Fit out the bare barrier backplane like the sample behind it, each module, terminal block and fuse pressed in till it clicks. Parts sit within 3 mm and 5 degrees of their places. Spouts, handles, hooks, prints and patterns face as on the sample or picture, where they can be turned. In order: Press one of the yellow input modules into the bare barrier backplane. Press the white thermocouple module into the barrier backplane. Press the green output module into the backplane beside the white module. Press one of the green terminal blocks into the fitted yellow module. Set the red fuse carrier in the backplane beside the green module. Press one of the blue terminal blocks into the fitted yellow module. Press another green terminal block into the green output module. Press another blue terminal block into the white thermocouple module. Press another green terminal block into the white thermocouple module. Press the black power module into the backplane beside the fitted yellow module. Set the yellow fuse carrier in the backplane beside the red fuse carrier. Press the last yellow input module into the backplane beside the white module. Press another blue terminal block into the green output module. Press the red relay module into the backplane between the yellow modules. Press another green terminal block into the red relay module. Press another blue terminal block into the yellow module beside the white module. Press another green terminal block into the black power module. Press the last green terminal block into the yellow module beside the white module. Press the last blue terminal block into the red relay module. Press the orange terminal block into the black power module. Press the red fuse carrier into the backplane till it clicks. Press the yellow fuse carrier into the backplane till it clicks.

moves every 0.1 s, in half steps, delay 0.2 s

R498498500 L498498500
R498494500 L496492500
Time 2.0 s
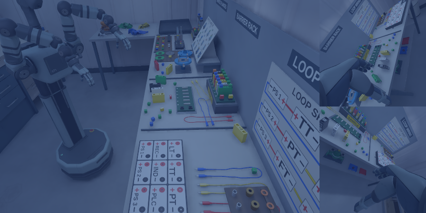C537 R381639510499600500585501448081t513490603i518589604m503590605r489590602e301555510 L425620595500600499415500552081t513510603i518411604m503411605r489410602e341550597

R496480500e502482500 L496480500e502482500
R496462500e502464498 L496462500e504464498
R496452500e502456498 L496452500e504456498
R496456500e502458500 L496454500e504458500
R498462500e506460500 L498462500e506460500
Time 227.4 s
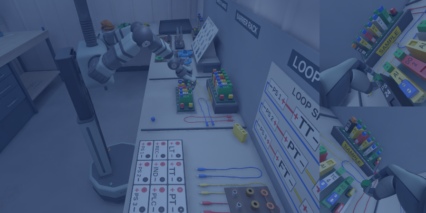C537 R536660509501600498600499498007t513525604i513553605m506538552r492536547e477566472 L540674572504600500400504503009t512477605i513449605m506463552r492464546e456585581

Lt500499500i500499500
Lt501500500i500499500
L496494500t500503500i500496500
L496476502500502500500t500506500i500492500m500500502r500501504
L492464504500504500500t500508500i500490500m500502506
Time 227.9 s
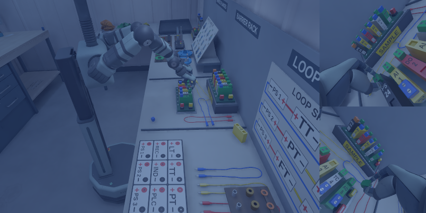C537 R536660511501600495600499498007t513525604i513553605m506538552r492536547e477566475 L540674572504600500400504503012t513479604i513446605m506463552r492464546e456585581

L484462510500512500500t500509500i500489500m500501507r500501504
L472470514500520500500t500509500i500489500m499501506r500501505
L464478518500528500500m499499504
L458486520500534502500m500499503r500501504
L456490522500536502500
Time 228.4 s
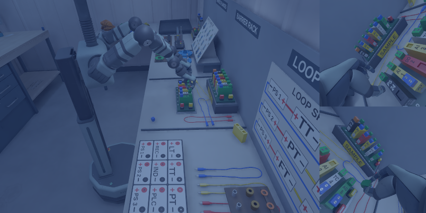C537 R536660511501600496600499498007t513525604i513553605m506538552r492536547e477566475 L536667574504600500401504514029t512490604i513432605m505464560r492465553e453578583

L456494522500536500500m500500501
L454496522500536500500
L454496522500538500500
L456496522500538500500
R498500508494500500500 L454498522500538500500
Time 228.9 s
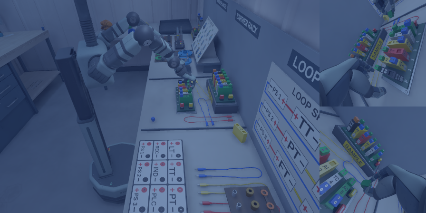C537 R536660511501600495600499498007t513525604i513553605m506538552r492536547e477566475 L524665580503600499413503549033t512492604i513429605m505463562r492466555e448572595

R500504528484500500500 L454498520500536500500
R500506550474500498500 L454498522500536502500
R500508564468500498500 L456498524500538502500
R500510570466500498500 L456500524500538500500
R500512572466502498500 L454500522500538500500
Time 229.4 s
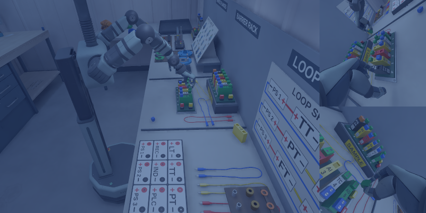C537 R537662519501598479600499498007t513525604i513553605m506538552r492536547e477569492 L512665585502600498435503576033t512492604i513429605m505463562r492466555e446572602

R498512566466502498500t500513496i502485495 L454498518500536500500
R498512560468500500500 L454496518502536500500
R500516550474500500500e478588584 L454496518502536502500
R500520536480500498500e486588556 L456498516500538502500
R498524522488500498500e492576538 L456498516500538500500
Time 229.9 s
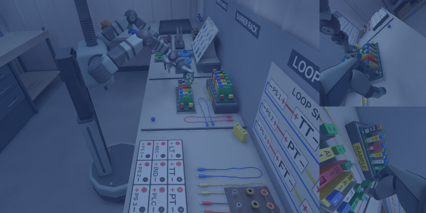C537 R537665536501587451600498498007t512525604i513553605m506538552r492536547e471586522 L500665591502600498465502594033t512492604i513429605m505463562r492466555e444572607

R498528508494500500500e498556516 L456498518502538500500
R498524498 L456498518502536500500
R498514494 L456498516500536502500
L454498516500538502500
L454498518502536500500
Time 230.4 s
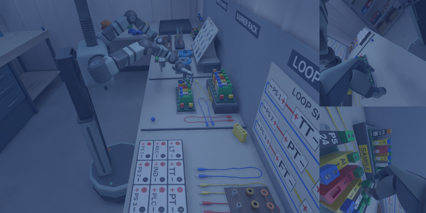C537 R537671540501584446600498498007t512525604i513553605m506538552r492536547e471598526 L489664596501600498499502600033t512492604i513429605m505463562r492466555e443573609

L456498518502536500500
L456496518502538500500
L456498518500538500500
L456498516500536500500
L454498516502536500500
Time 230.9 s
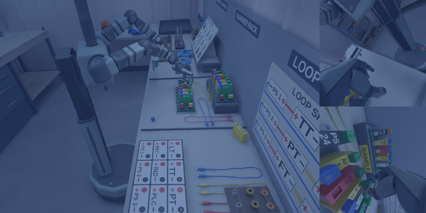C537 R537671540501584446600497498007t512525604i513553605m506538552r492536547e471598526 L477664602501600499533501594033t512492604i513429605m505463562r492466555e444572608

L456496516502538500500
Rt502513497 L456496516500536500500
L460498516500532500500
R498498496 L466498514502528500500
L474498508502522502500
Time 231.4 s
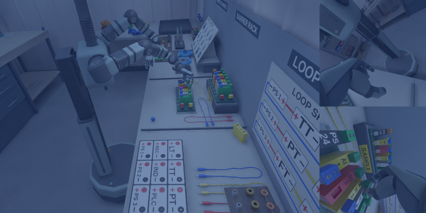C537 R538671540501584446600497498007t512525604i513552605m506538552r492536547e471598526 L467664607501600499560500580033t512492604i513429605m505463562r492466555e445571602

L482498504500514502500
L490500500500506500500
hold
hold
hold
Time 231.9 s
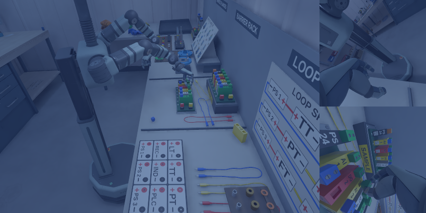C537 R538671540501584446600497498007t512525605i513552605m506538552r492536547e471598526 L462664609501600499571500571033t512492604i513429605m505463562r492466555e447571597

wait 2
R496498494 L498500494
R496498492 L498500492
R498498494
hold
Rt502514495i502487495
hold
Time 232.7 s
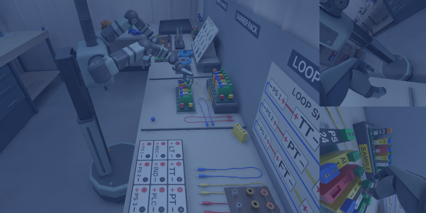C537 R538671539501584446600497498007t512525605i513552605m506538552r492536547e471598526 L462664608501600499570500571033t512492604i513429605m505463562r492466555e447570596

R498502496
R500504496502502502500
R502504496
R500504496
R496508496
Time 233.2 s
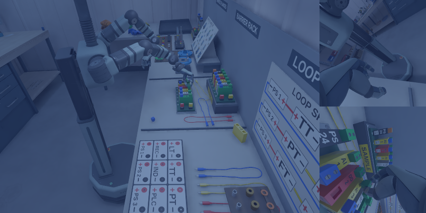C537 R538672539500585447600498497007t513525604i513552605m506538552r492536547e471598526 L462664608501600499570500571033t512492604i513429605m505463562r492466555e447570596

R496510496
R498508496
hold
hold
hold
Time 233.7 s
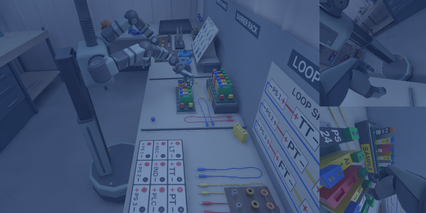C537 R538674539500585447600498497007t513525604i513552605m506538552r492536547e471601527 L462664608501600499570500571033t512492604i513429605m505463562r492466555e447570596

R496504496504502500500t503523491i504478490m500500501
R494512494506502498500t505534483i507468482
R494518494504502500500t505536481i507467480
R492524494t506535482
R490530492502500504500
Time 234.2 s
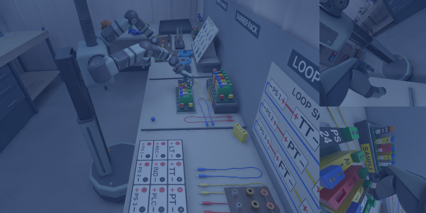C537 R538675539500586449600497496006t511526604i513552605m506538553r492536547e472600526 L462664608501600499570500571033t512492604i513429605m505463562r492466555e447570596

R490536492
R490534492500500506500t507534482m500500499
hold
R494522492
R496510494500498504500
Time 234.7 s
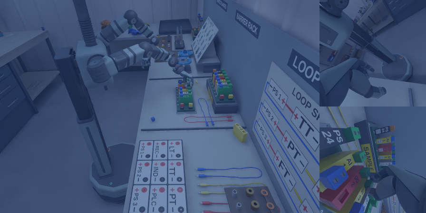C537 R538676539500586449600497495005t509528603i513553605m506538553r492536547e472601526 L462664608501600499570500571033t512492604i513429605m505463562r492466555e447571597

R498502494500498502500
R500496496500500500500
R500496496
hold
hold
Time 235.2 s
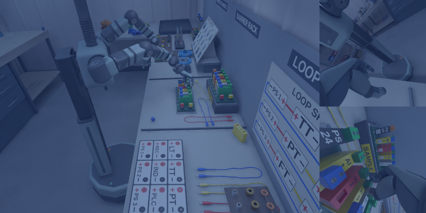C537 R538676539500586449600498495005t511527604i513552605m506537552r492536547e472600526 L462664608501600499570500571033t512492604i513429605m505463562r492466555e447571597

Rt503519493i503481493
R498500496t499500500i500499500
Rt500499500i500501500
hold
Rt501500500i500501500
R498496494
R498480494t500496500i500505500
R498466490t501491500i500509500m500499505r500499504
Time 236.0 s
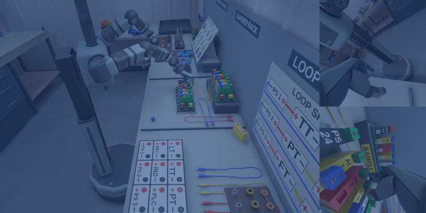C537 R538676539500586449600498495009t510524604i513555605m506537552r492536547e472600526 L462664608501600499570500571033t512492604i513429605m505463562r492466555e447570596

R494462474504498500500t502486500i500511500m500498506
R490466454508496500500t502488500i500512500m500498506r500500505
R486472428514496500500t501492500m499500505r500499505 L498498496
R484480410516496500500i500504500m499501504
R482486400518494502500
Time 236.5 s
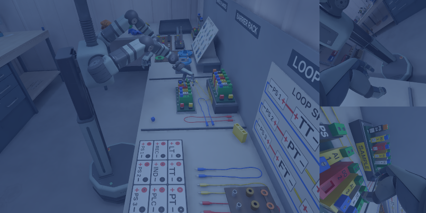C537 R537668533501588452600497497029t512511604i513568605m506535558r492535552e476584514 L462664608501600499570500571033t512492604i513429605m505463562r492466555e447570596

R480492396520494502500
R480494394520494502500
R480496394518494502500e502472364
R480496394518494502500e492484358
R480496394518494502500e480494354
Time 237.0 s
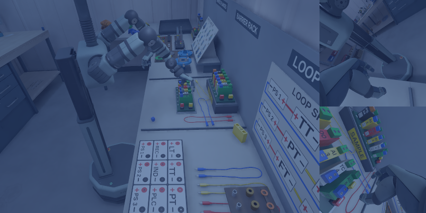C537 R533665506503595469600498502033t512508604i513570605m505536562r492534555e479570479 L463664608501600499570500571033t512492604i513429605m505463562r492466555e447571597

R480496394518494502500
R480496394518494504500
R480496394518494504500
R482498396518494502500
R482498406518494502500
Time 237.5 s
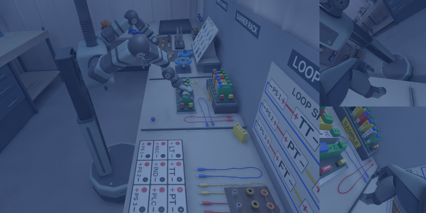C537 R528664479502599485600499508033t512508604i513570605m505536562r492534555e467571439 L463664608501600499570500571033t512492604i513429605m505463562r492466555e447571597

R484498420514496502500m500500501
R488498440510496502500
R490498462506498502500e464540460
R494498482
R496498494500500500500
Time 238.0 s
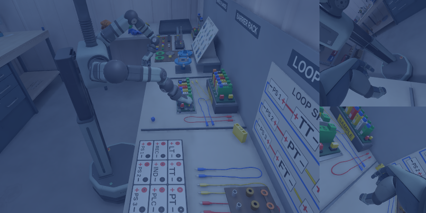C537 R524664459501600499599499512033t512508604i513570605m505536562r492534555e451582418 L462664608501600500570500571033t512492604i513429605m505463562r492466555e447571597

R498498498500500500500
R496498500
hold
hold
R496496502
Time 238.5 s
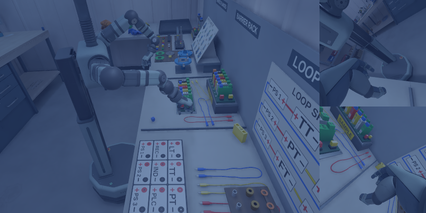C537 R524664456500600500599500512033t512508604i513570605m505536563r492534555e449586415 L463664608500600499570500571033t512492604i513429605m505463562r492466555e447571597

R496496506
hold
hold
hold
B500499500
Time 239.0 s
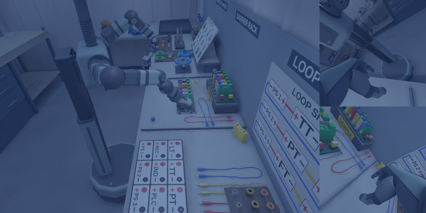C537 R524664457500600500599500512033t512508604i513570605m505536563r492534555e449585415 L463664608501600500570500571033t512492604i513429605m505463562r492466555e447571597

B498493498
B496484495
B494474492
B492466489
B490458487
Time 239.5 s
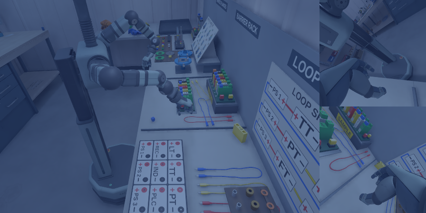C537 R523663453500600499599500511033t512508604i513570605m505536563r492534555e448585411 L463664604501600499571500570033t512492604i513429605m505463562r492466555e447571593

B488452485
B487446483
B486443482
B485442481
B485441481
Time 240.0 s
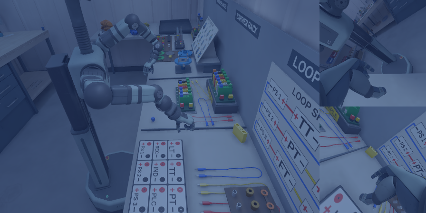C537 R520664414500600500600500505033t512508604i513570605m505536563r492534555e442585377 L469664569501600499575500566033t512492604i513429605m505463562r492466555e453571558

B486441482
B486444483
B487449484
B489455485
B491461487
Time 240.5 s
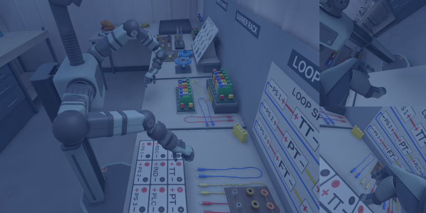C537 R513664373500600500600500498033t512508604i513570605m505536563r492534555e433585342 L473664530500600500580500561033t512492604i513429605m505463562r492466555e456571522

B492468490
B494477493
B497487496
hold
hold
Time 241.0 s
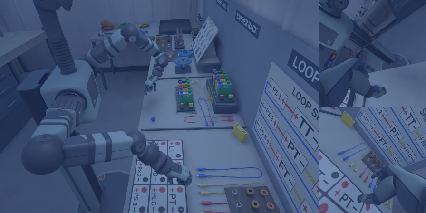C537 R509664352500600500600500495033t512508604i513570605m505536563r492534555e428585325 L474664512501600500582500558033t512492604i513429605m505463562r492466555e457571504

hold
hold
hold
hold
hold
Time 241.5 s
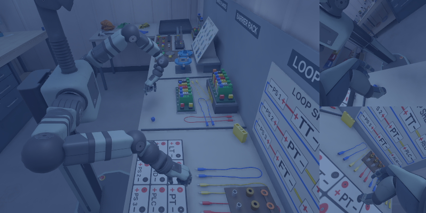C537 R509664354500600500600500495033t512508604i513570605m505536563r492534555e428585325 L474664513500600499582500558033t512492604i513429605m505463562r492466555e457571504

hold
hold
R498500484 L498504486
R500504460 L500508464
R504506436500498500500e492482504 L502514440
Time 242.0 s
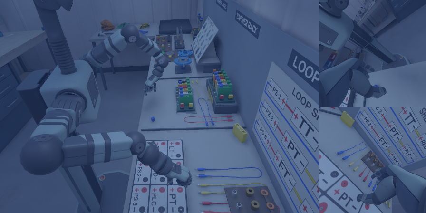C537 R509664352500600500600500495033t512508604i513570605m505536563r492534555e427586324 L474664511500600499582500558033t512492604i513429605m505463562r492466555e457571503

R506508418e502456516 L502520426
R506506408500498500500e504460516 L504526420
R506508406500496500500e514474516 L506532422
R506508406e526480518 L504542436
R506508404e534490516 L500550452
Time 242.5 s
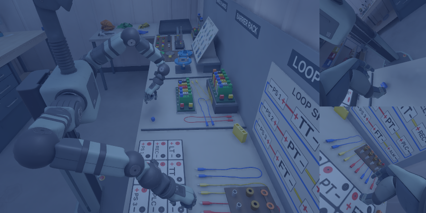C537 R511666333500600501600500496033t512508604i513570605m505536563r492534555e426581326 L476669494500600500582500558033t512492604i513429605m505463562r492466555e458572495

R508510406500498498500e532510508 L500546474
R508512406498496498500e526534496 L498536490
R506516406 L496520498
R506520408500498500500 L498506500500500500500
R504530418 L498498502
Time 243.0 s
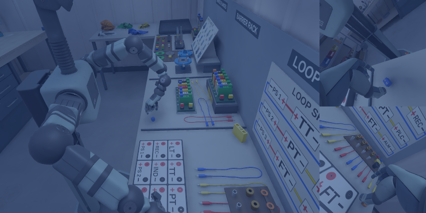C537 R514670304500600500600500500033t512508604i513570605m505536563r492534555e434583328 L477681485500600500582500558033t512492604i513429605m505463562r492466555e462581490

R504536432
R500536458
R496532480498500498500
R496516496
R496504502
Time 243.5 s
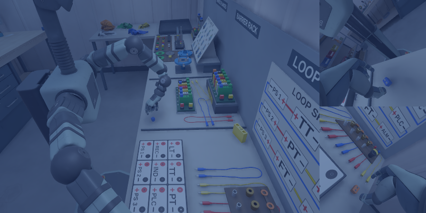C537 R515679289500600500600500500033t512508604i513570605m505536563r492534555e439597327 L477681485500600500582500558033t512492604i513429605m505463562r492466555e462581490

R496498504500500500500
hold
hold
hold
L496500502
R496494504
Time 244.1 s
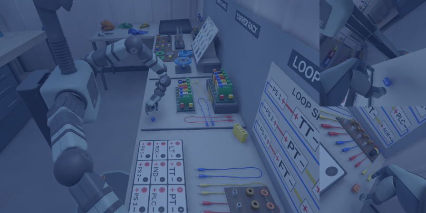C537 R515681289500600500600500501033t512508604i513570605m505536563r492534555e440600327 L477681485500600500582500558033t512492604i513429605m505463562r492466555e462581490

R498494506
hold
hold
hold
R494508504t500504500i500497500 L498512500t500496500i499503500
R492522506500502500500t500506500i500495500 L498524498t500495500i499505500
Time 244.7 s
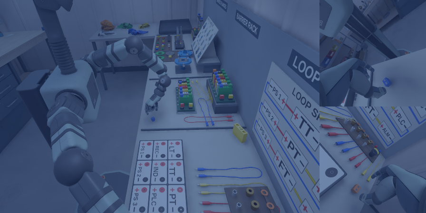C537 R515681289500600500600500501033t512508604i513570605m505536563r492534555e440600327 L477681485500600500582500558033t512492604i513429605m505463562r492466555e462581490

R492534506i500495500 L498534498t500495500i500505500
R492538506498502500500t500505500i500495500 L500538498t500496500i500505500
R492534504t500504500i500495500 L500536498t500496500i500505500
R496526504t500504500i500495500 L496528500t500496500i500505500
R496520502t500503500i500495500 L496522502t500496500i500506500
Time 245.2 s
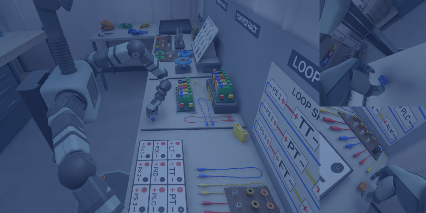C537 R514690290500600499600500499022t513515604i513564605m505536563r492534555e442605327 L477690484500600500582500558024t513486604i512436605m505463562r492466555e464588490

R496516504t500503500i500495500 L498516502t500496500i500506500
Rt500503500i500495500 L498510502t500496500i500506500
Rt500504500i500495500 Lt500496500i500506500
Ri500495500 Lt500496500i501506500
R496496502t500504500i500495500 Lt500495500i501506500
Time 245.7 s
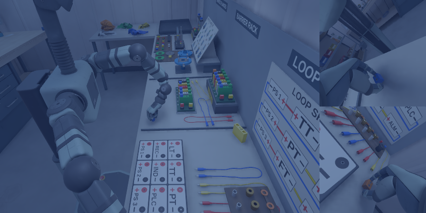C537 R514694290500600499600500499014t513519604i513557606m505536563r492534555e443608327 L477694484500600500582500558014t513481605i513444606m505463562r492466555e465591491

Rt500504500i500494500 Lt500495500i501506500
Rt500504500i500494500 Lt500499499i500503499
Rt500502500i500497499 Lt501494498i501507497m500500499r500500499
Rt500507498i501492497m500500498r500500499 Lt501488496i502512495m500500497r500500497
Rt501513496i502488495m500500497r500500497 Lt501485496i502513495
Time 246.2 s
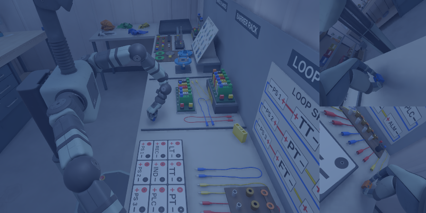C537 R514694290500600499600500499009t513522605i513552606m505536563r492534555e443609327 L477693484500600500582500558010t513479605i513449606m505463562r492466555e465591491

R496494504t501515496i502487495 L496496502m500500497
R498476504t501515496i502486495m500500497 L496476502m500500497r500500498
R498454506r500500498 L498454502500498500500r500500498
R498436514m500500497r500500498 L500436502500494500500m500500497r500500498
R498426522500502500500r500500498 L502424504500492500500
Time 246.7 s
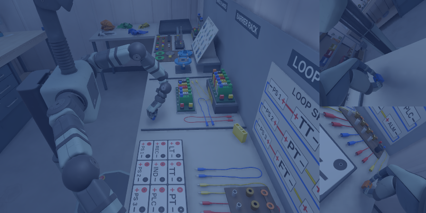C537 R514689290500600499600500499008t513523604i513550605m505537559r492534552e442605327 L477689484500600500581500558008t513477604i513450605m505463557r492466551e464587490

R502422540 L506422506500484500500m500500498r500500498
R506422562500502500500m500500497r500500498 L512426506500474500500m500500498
R508430580500504500500e480432510 L518440506500468500500
R508446590500504500500 L520458506500464500500m500499498r500499498
R510462598500504500500m500500498r500501499 L520476504500462500500
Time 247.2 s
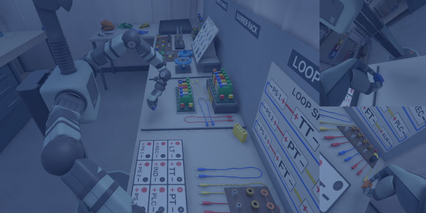C537 R516671302500600499600500497008t512523604i513550605m505537555r492534549e436586328 L480670485500600500569500572008t513477604i513450605m505463554r492466549e458573496

R512476602500504500500 L522486504500462500500
R514484602500504500500 L522492504498464500500
R514488604502504500500m500501499r499501499 L520494506498462500500t502486496r500499499
R512490604502506500500 L518496506500462500500
R510490604 L518496506500462498500
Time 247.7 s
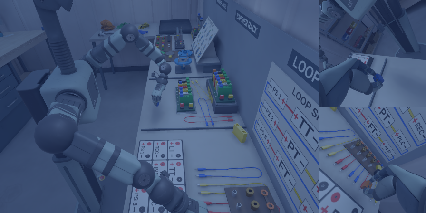C537 R520665329500600500600500493008t512523604i513550605m505537553r492535548e437575334 L486666486500600500540501592009t513477604i513450605m505462553r492465547e456570504

R510490604500504498500e536482534 L520494504500462498500
R512490604500506498500e540484540 L522494504500462500500
R512492604e546482550 L520496504500464500500
R512492604500504500500e548482558 L520496506500464500500
R512490606500504500500e550484566 L520494506500462498500
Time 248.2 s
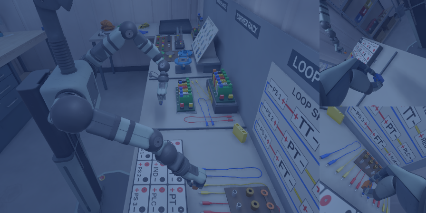C537 R523663353500600500599500488008t512523604i513550605m505538553r491536547e444570341 L492665487500600500509500600009t513477604i513450605m505462553r492464547e455568507

R512490604500506500500e548486570 L520494506500462498500
R512490604 L518494504500462500500
R512490604500504500500 L518494504500462500500
R510492598500506500500 L520494504500462500500
R510492592 L520494504500462500500
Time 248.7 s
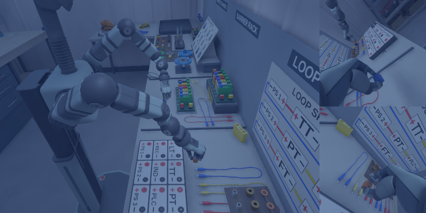C537 R528661384500600499599500484008t512523604i513550605m505538553r491536547e459564363 L498664488500600500471500596009t513477604i513450605m505462553r492464547e452564509

R508492576502504500500 L520496504500464498500
R506494556 L520494504500464498500
R502496532500502498500 L520494502500462500500
L520494502502462500500
L520494502502462500500
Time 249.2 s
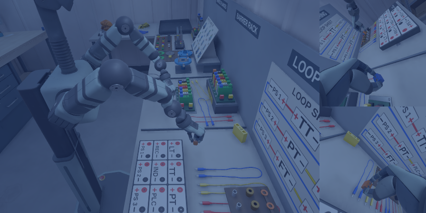C537 R530660402500600500598500481008t512523604i513550605m505538553r491536547e464564377 L505663489500600499439500580009t513477604i513450605m505462553r492464547e450561507

L520494502500462500500
Rt502515496i502487496r500501500 L520494502500462500500
L520496504500464498500
L520496504500464498500
L520494504500462500500
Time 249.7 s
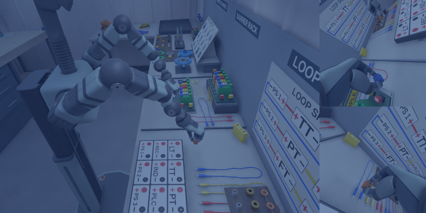C537 R530660402500600500598500481008t513524604i513551606m505538553r491536547e464564378 L511661490500600500416500554009t513477604i513450605m505462553r492464547e449559502

L518494504500464500500
L518496502500466500500
Ri503485495 L514496502500472500500
L510496502502480500500
R498498502 L506496502502488498500
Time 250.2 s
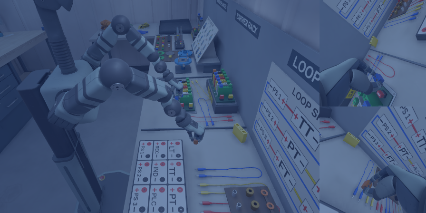C537 R530660402500600500598500481008t513524604i513551606m505538553r491536547e464564378 L516660491500600500403500525009t513477604i513450605m505462553r492464547e448558496

L502498502500494498500
hold
hold
hold
L496498500
